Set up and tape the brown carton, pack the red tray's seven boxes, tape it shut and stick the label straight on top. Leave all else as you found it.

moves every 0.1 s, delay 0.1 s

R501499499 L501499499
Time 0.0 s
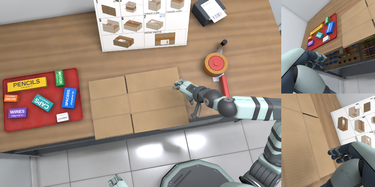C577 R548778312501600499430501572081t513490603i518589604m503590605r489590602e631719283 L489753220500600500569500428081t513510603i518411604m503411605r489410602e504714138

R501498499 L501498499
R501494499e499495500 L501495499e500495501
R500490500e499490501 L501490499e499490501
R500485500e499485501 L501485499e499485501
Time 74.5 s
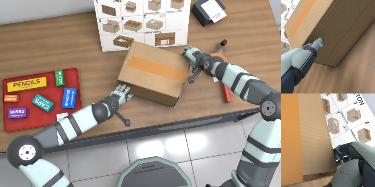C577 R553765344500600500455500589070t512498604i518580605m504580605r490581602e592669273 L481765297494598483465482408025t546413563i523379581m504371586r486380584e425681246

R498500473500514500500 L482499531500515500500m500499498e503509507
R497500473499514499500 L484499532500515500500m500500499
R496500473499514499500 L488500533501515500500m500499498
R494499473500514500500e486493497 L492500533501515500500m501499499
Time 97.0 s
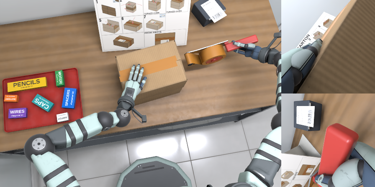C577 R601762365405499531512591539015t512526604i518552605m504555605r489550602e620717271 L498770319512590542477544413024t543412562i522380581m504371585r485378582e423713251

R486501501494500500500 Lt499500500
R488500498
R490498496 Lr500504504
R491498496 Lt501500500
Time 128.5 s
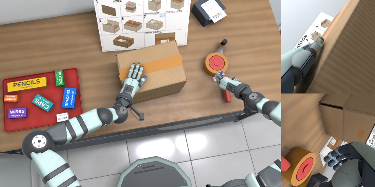C577 R596776330525566571403516519044t513511604i517568606m503568605r490568602e633685252 L497769321512591539473541413025t547413563i522379581m504371586r485378582e425704253

R512524501508476486500 L499510499
R512523501507478486500 L499511498
R507514501504485491500 L498510498m499501500
L498510498i501503503
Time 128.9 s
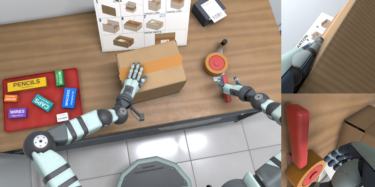C577 R601785331512555583406533492045t513511604i517568606m503568605r490568602e631691257 L498770321513591540473542413026t546412562i522378579m504369583r485377580e425705253

L498509498i501503504m500501500r501503503
L498509498m500502500
Lr501503504
Li501504505m499502500r501503503
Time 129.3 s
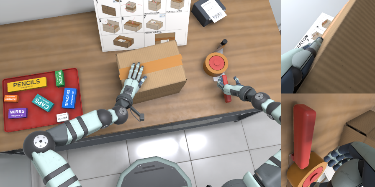C577 R601786331509554584407535487045t513511604i517568606m503568605r490568602e631692258 L498771321513590541474543414026t546412561i522377579m504369583r485377580e425706253

R499500501 Lt501501502i501505505r501503504
Lm500503502r501504505
R499499501 Li501505505m500504503
Lt500501502m500504504r501505506
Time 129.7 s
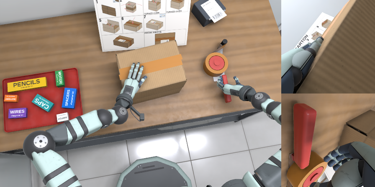C577 R601786331509554584407535487045t513511604i517568606m503568605r490568602e631692258 L498771321513590541474543414026t547412562i522378579m503370582r485377580e425706253

R499499500 Lt500502502m500503504
Lm500503505
R500506499t500501500r500499500e496504507 Li500505506
R502520499t500506500i500497500m500498500e490511516 Lt500501502m500503505
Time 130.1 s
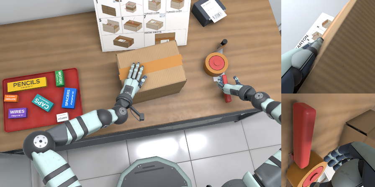C577 R601786331509554584407535487045t513511604i517568606m503568605r490568602e631692258 L497771321514590541474543414026t546413562i523378580m504371583r485377581e425706253

R502530499501499499500t500501500i500500499m500499500e485518522
R501533499i500499500e487526520 Li500505506m499504505
R499528500 Li500506506
R500519499 Lm500504505
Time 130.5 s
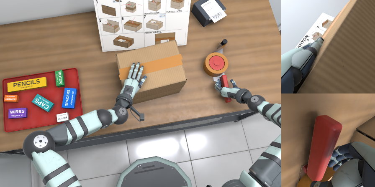C577 R602799331508553584408536487042t513513604i517567605m503567605r490568602e626699266 L498770321514590541474543414026t546413563i523379580m503370584r485377581e425706253

R499511499 Li500506506r500505505
R499509500 Lm500504505
R499507500 Li500506507m500505506
R501505499499500500500
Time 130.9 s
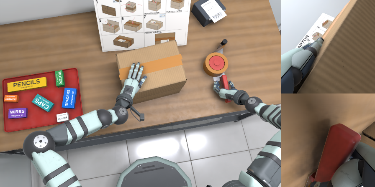C577 R601803331508553585407536487041t512512604i517565605m503567605r490568602e624705268 L498770321513590541474543414025t546413563i522379581m503370585r485378581e425706253

hold
Ri502503500
Ri502504500 Lt501500501r501505505
R501503500i502505500 Li501505506
R501502500i503505500 Lm500505506
R501501501i502499501m500497500r500497500 Lt501501500i500507507
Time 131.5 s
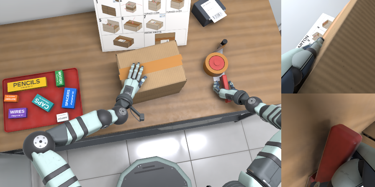C577 R601804331508553584407535486041t512512604i516564605m503567605r490568602e624706268 L497770321513590542474544414026t547413563i523379581m504371585r485378582e425706253

R501501500i501496501m500495500r500495500 Li500509509
Rm500495500 Li500508508m500504504r500505506
Ri501495500m500495500r500495500 Lt500500501i500506506m500504505
Ri501494500m500495500r500495500 Lt503501500m500504504r500505505
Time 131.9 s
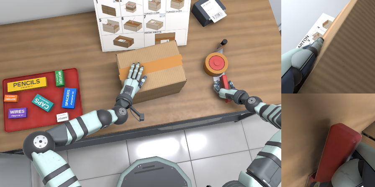C577 R601804331508553584407535486037t512512604i517561606m503563605r490564602e624705268 L497770321514590542474544414025t547413563i523379582m504371585r485379582e425706253

Ri501494500m500495500r499495500 Lt502500500i500506505
Ri500494500m500495500r499495500 Lt500500501m500505506
Ri500494500m500495500r500495500 Lm500506506
Rm500495500r500495500 Lt500500501i500506506m500505504
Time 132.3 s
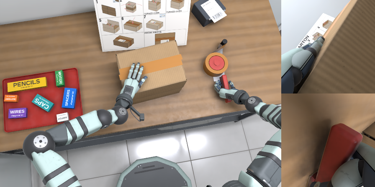C577 R601804331508554584407535486031t512512604i518555606m503557605r489558602e624705268 L497770321513590542474544414025t548413563i523380581m504371586r485379582e425706253

Ri500499499m500495500r500495500 Lt499500500m500504504
Rt500506499i500495498m500499499r500494500 Lt499500500m500505505
Rt501519497i499489497m500496498r500494500 Lt497499500
Rt503529492i499483494m500493496 Lt495498501r500505506
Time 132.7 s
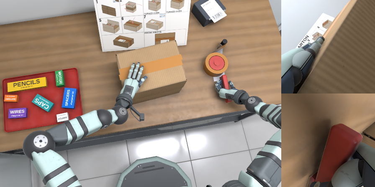C577 R601804331508554584407535486028t512513604i518553605m503553606r489551602e624705268 L498770321513590542474544414026t548413562i523380581m504371585r485378582e425706253

Rt503527491i499481492m500490495 Lt498499501m500506506
Rt502524492i499480491m501488495r500498500 Lt500500501
Rt502522492i497481492m501487495r501494498
Ri497483493r501494497 Lt499500500i500507507m500506506r500504505
